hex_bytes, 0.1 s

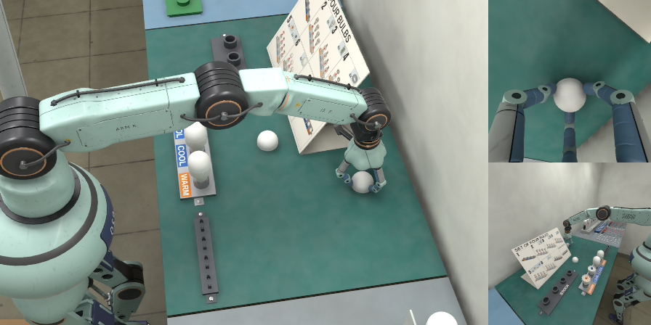R 265 1239 922, 6 100 1, 99 -6 16, 46, tips 0 -31 146, 27 15 146, -27 16 146. Base. Camera 1265, -2 78 62, 100 2 0

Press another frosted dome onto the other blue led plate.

82A7CB75B800800800C72800800800800800800800800800800800800
